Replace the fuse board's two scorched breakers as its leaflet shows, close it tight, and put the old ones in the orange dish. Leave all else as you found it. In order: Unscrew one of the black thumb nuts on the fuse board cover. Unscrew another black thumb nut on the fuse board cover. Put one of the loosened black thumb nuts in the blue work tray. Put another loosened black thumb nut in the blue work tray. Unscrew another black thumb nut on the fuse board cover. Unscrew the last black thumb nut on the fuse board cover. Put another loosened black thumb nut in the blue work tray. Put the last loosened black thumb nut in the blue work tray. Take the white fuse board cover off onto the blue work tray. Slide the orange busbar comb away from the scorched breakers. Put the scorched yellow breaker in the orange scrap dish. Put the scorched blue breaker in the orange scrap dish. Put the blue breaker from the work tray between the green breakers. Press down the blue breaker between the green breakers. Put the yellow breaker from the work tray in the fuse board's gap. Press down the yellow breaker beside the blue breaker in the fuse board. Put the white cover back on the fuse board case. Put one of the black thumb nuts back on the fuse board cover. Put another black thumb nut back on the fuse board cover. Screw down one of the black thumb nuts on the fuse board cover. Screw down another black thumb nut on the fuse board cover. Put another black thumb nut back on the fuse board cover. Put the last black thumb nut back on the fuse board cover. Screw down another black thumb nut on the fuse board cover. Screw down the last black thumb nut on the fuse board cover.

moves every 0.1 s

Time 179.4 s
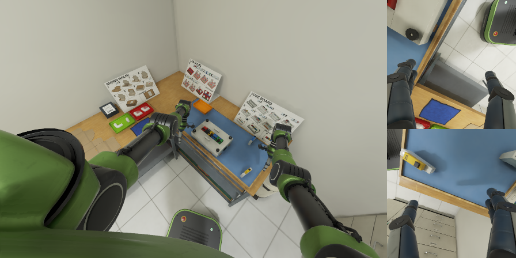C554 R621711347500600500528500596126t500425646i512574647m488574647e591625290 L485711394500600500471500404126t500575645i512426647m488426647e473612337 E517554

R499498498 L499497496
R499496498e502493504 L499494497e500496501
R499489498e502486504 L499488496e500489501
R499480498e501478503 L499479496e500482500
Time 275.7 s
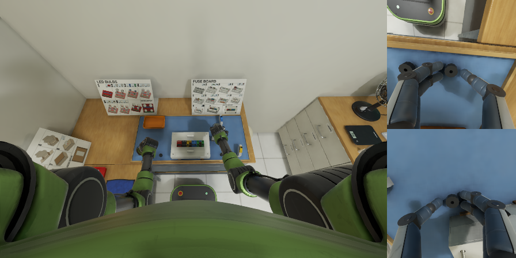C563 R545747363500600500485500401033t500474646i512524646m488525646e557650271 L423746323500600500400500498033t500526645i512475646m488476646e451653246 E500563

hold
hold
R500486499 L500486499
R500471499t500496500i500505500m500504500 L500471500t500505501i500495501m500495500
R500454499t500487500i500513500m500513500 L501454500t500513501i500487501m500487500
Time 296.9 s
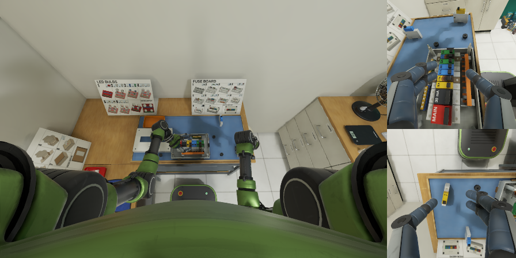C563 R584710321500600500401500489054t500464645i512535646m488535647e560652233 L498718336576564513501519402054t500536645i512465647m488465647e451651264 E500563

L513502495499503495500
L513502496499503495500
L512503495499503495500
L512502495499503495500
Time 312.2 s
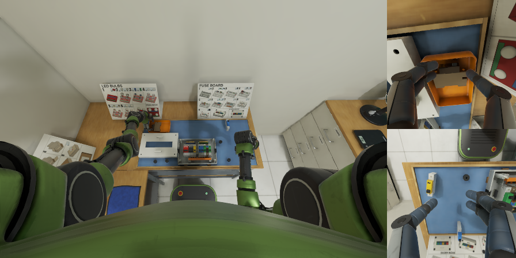C563 R584710321500600500401500489054t500464645i512535646m488535647e560652233 L420740384514599503517494598055t500537646i512466646m488463647e432635298 E500563

Li500493501
Li500493501
hold
Lm500501499
Li500494500
L500498498
L500488498
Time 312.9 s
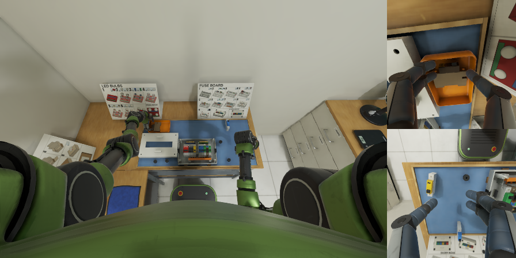C563 R584710321500600500401500489054t500464645i512535646m488535647e560651233 L420740384514599503517495598057t500537646i512462647m488464646e432635298 E500563

L502476497500503501500t500499500i500497500
L515468491501512505500t500495499i500504500m500503500
L530466483501524509500t500489498i500511499m500508499
L547470475503536513500t500501500i500503500m500500501
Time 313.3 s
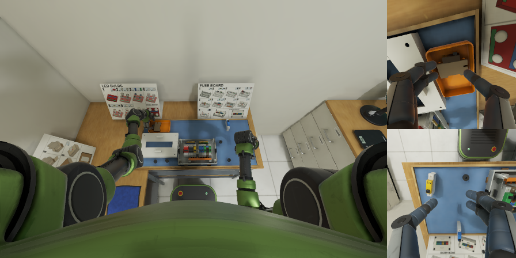C563 R584710321500600500401500489054t500464645i512535646m488535647e560651233 L425731381509600502532495595046t500530645i512466646m488469646e437642289 E500563

L556475470505544516500i500501500m500498500
L562479468507548517500t500506501
L564481467509550516500
L564482467511551514500m500499500
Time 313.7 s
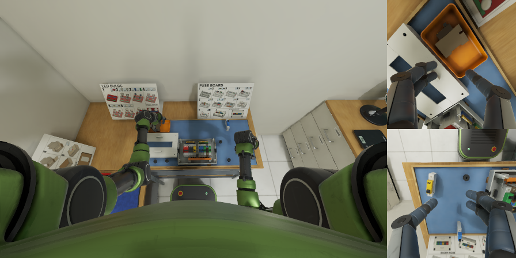C563 R584710321500600500401500489054t500464645i512535646m488535647e560652233 L443725373493599509574499567053t500536646i512465646m488465646e446649274 E500563

L563482466513552513500
L563483466516552511500
L563484465517552508500
L563486466518553505500
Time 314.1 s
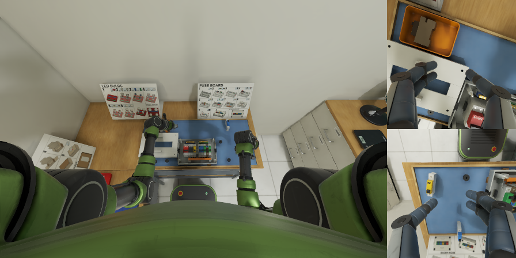C563 R584710321500600500401500489054t500464645i512535646m488535647e560652233 L463719363491595530598503519054t500536646i512465646m488465646e450652259 E500563

L563489466519553503500
L563492466520554500500
L562495466520554497500
L562498467520555494500
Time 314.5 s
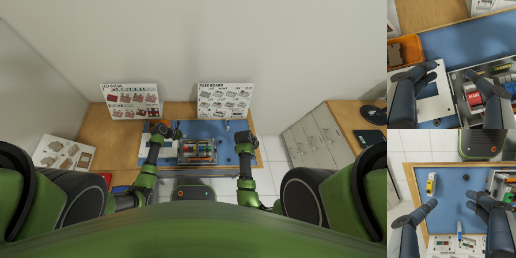C563 R584710322500600500401500489054t500464645i512535646m488535647e560652234 L482717354513587548593507463054t500536646i512465646m488465646e451653249 E500563

L562500468519556491500
L562502469518556488500
L562503470516556485500
L562504470514556483500
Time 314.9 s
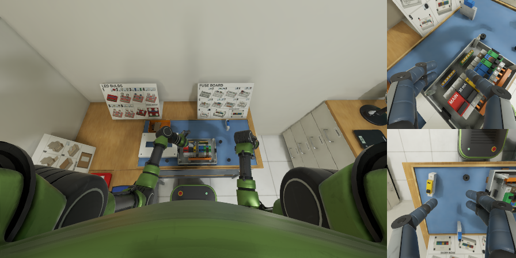C563 R584710322500600500401500489054t500464645i512535646m488535647e560652234 L503717345551573545557511419054t500536646i512465646m488465646e451653250 E500563

L561504471511555482500
L560506472508553481500
L556509474505548482500
L546514477503537486500
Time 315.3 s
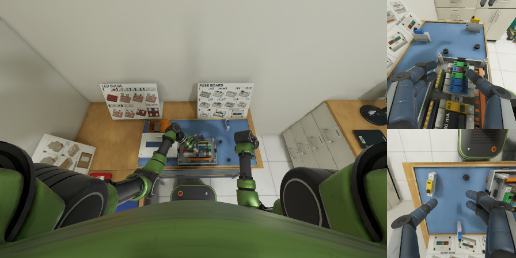C563 R584710322500600500401500489054t500464645i512535646m488535647e560652233 L522720336580558515508513401054t500536646i512465646m488465646e455651266 E500563

L535517481501525491500
L521514486
L510508492500506498500
hold
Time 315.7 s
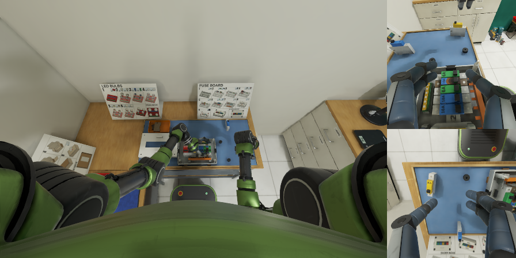C563 R584710321500600500401500489054t500464645i512535646m488535647e559652233 L529724331585553502493514401054t500536646i512465646m488465646e460647277 E500563

hold
hold
hold
hold
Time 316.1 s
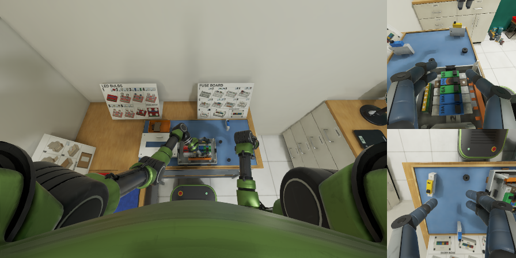C563 R584710321500600500401500489054t500464645i512535646m488535647e560652233 L529724332585553501493514401054t500536646i512465646m488465646e460647278 E500563

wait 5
L499500499
hold
L499499499
hold
hold
hold
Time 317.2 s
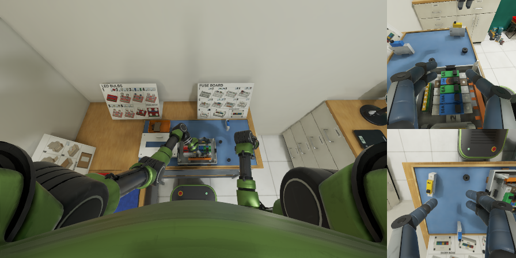C563 R584710321500600500401500489054t500464645i512535646m488535647e560652233 L529724332585553502493514401054t500536646i512465646m488465646e460647278 E500563

L499510499
L499520500
L499525500
L500523500
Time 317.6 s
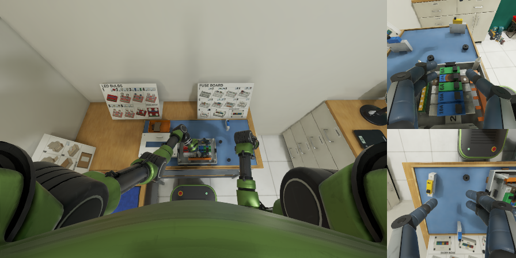C563 R584710322500600500401500489054t500464645i512535646m488535647e560652233 L529729332585553501493514401054t500536646i512465646m488465646e462645282 E500563

L500516499
hold
hold
L499500498t500496500i500504500m500504500
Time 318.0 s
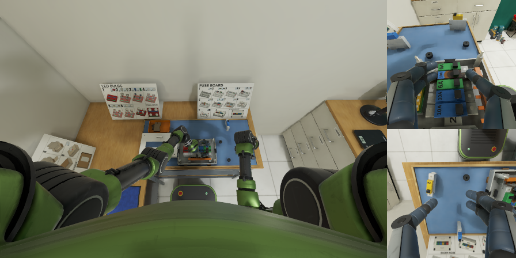C563 R584710321500600500401500489054t500464645i512535646m488535647e560652233 L529732332585553502493514401054t500536646i512465646m488465646e463643287 E500563

Lt500495500i500510500m500510500
Lt500495500i500505500m500505500
Lt500495500i500505500m500499500
Lt500495500i500504500
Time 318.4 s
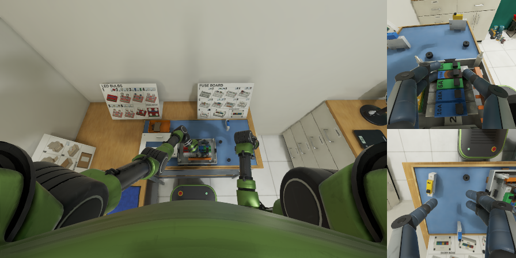C563 R584710321500600500401500489054t500464645i512535646m488535647e560652233 L529732332585553502493514401043t500530646i512472647m488467647e463643287 E500563

Lt500495499i500503499m500505499
Lt500482494i500514496m500517496
Lt500470487i500523492m500528492
Lt500474488
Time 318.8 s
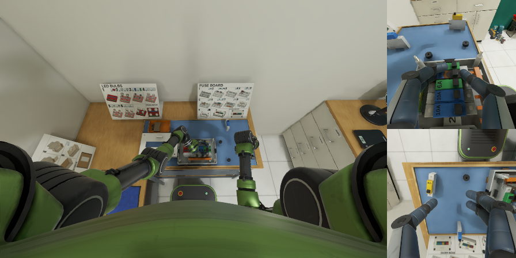C563 R584710321500600500401500489054t500464645i512535646m488535647e560652233 L529733331585553501493514401027t500523644i512490641m488468646e463643287 E500563

L499497500t500477491i500510497
L499494501t500483494i500499502m500523495
L499492501t500487496i500494503m500519496
L499490500499501500500t500492498i500492503m500517497
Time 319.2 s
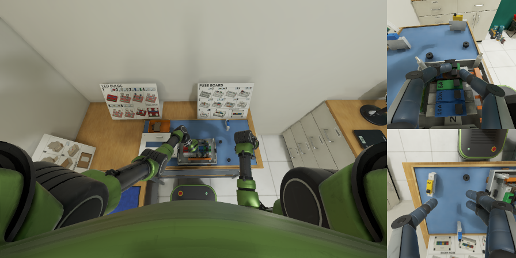C563 R584710321500600500401500489054t500464645i512535646m488535647e560652233 L529731332585553502493514401026t500522644i512491642m488467647e463644285 E500563

L499488499t500496499i500491503m500514497
L499485499t500498500i500492503m500512498
L499479499t500498500i500494502m500511498
L499474500t500495499i500497501m500512498
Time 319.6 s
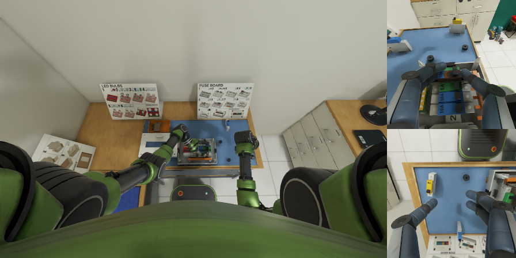C563 R584710321500600500401500489054t500464645i512535646m488535647e560652233 L529727332585553501492513401033t500525645i512482645m488469647e461645281 E500563

L499471511i500499500m500512498
L499472522t500493498i500501500
L500475534
L500479541
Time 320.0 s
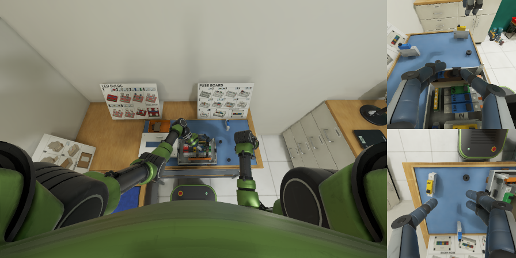C563 R584710322500600500401500489054t500464645i512535646m488535647e560652234 L529718339585553501492513401032t500525645i512482645m488469647e461645282 E500563

L499483541
L499485537
L499489525t500495499i500499500m500511498
L499493513m500510498
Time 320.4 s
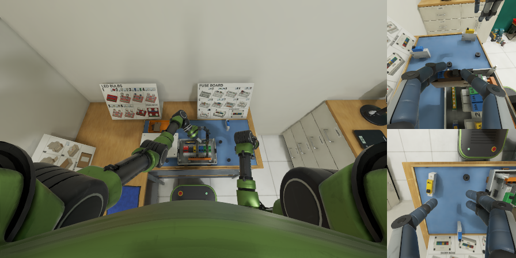C563 R584710321500600500401500489054t500464645i512535646m488535647e560651233 L528714350585553500492513401033t500525645i512482645m488469647e463639293 E500563

hold
Li500499500
Lm500511498
hold
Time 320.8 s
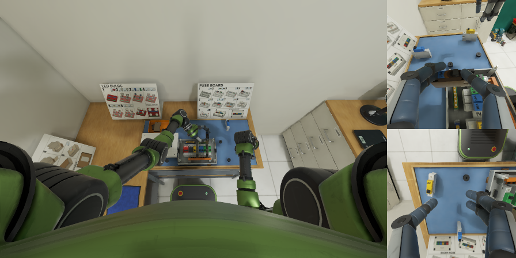C563 R584710321500600500401500489054t500464645i512535646m488535647e560651233 L528714351585553501492513401033t500525645i512481645m488469647e463638295 E500563

L500499500t500494499i500501500
Lm500512498
hold
Lm500510498
Lt500495499i500498500m500509498
Lt500496499m500508498
Lt500497499i500497500
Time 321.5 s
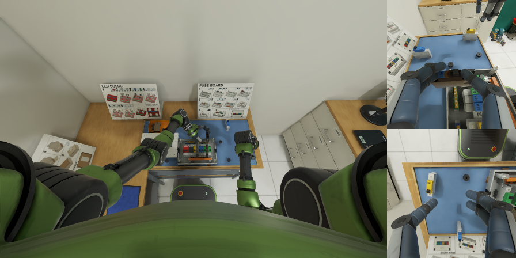C563 R584710321500600500401500489054t500464645i512535646m488535647e560652233 L528714351585553501492513401034t500526645i512480645m488469647e463638295 E500563

hold
L498499499500498500500t500493498i500501500m500509498
L491499502500490504500t500489497i500504499m500511497
L481499505499479508500t500486496i500507499m500514497
L471498508498468512500m500515496
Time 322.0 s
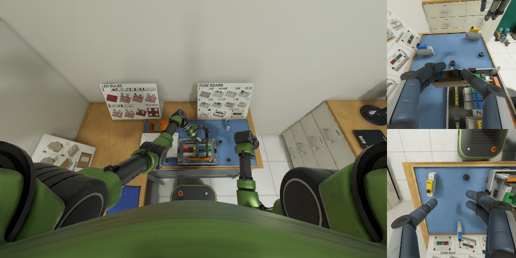C563 R584710321500600500401500489054t500464645i512535646m488535647e559651233 L526714351583556507500513401032t500525645i512483645m488469647e461641290 E500563

L465497510496460513500t500490497i500503499
L460496512494455515500t500493498i500499500m500513497
L458496514492451515500t500496499i500496501m500512498
L456496515489449514500t500498500i500495502m500510498
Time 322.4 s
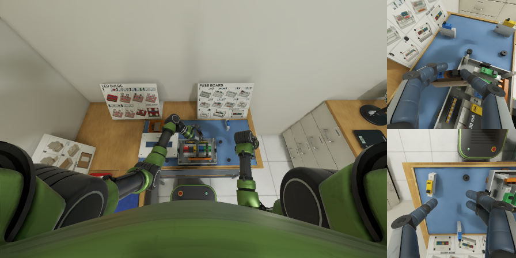C563 R584710321500600500401500489054t500464645i512535646m488535647e560652233 L515714357562569537541511410031t500525645i512484644m488469647e456650271 E500563

L456496516487448513500i500495501
L456497517485447511500t500496499i500498500m500510498
L456498518484447509500t500495499i500499500m500509498
L456499518483447507500t500494499i500501500
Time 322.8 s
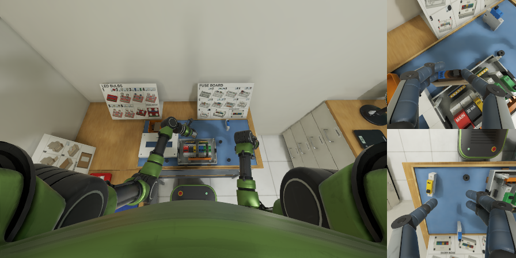C563 R584710322500600500401500489054t500464645i512535646m488535647e560652233 L500714362527582550582507444034t500526645i512480645m488470647e453652261 E500563

L456500519482448504500t500492498i500502500m500511498
L455501520481448502500
L455502521481447499500t500493498
L454504521481447496500t500494499i500499500m500510498
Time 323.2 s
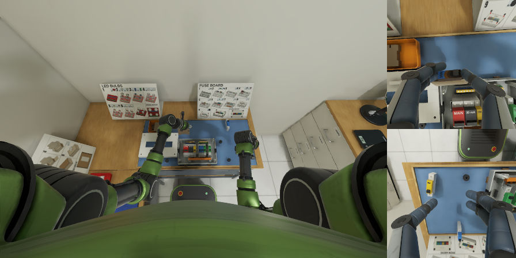C563 R584710322500600500401500489054t500464645i512535646m488535647e560652233 L485715369499592539600504495033t500526645i512482645m488469647e453651264 E500563

L454505520482447494500t500496499i500498500
L454506520483448491500m500509498
L453507520484448489500t500497499i500498500m500508498
L452508520486448487500t500495499i500499500m500509498
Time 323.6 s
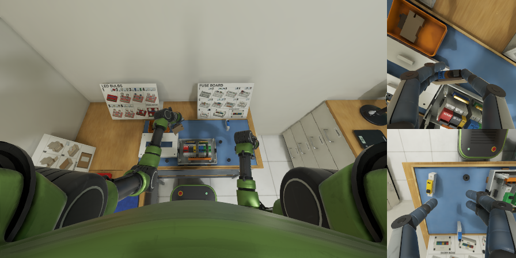C563 R584710321500600500401500489054t500464645i512535646m488535647e560652233 L470717374491598516587500549034t500526645i512480645m488469647e453650271 E500563

L452508520488448485500t500493498i500502500m500510498
L452508520491448484500t500489497i500504499m500512497
L454510519493450483500i500504499m500513497
L460513516496456485500
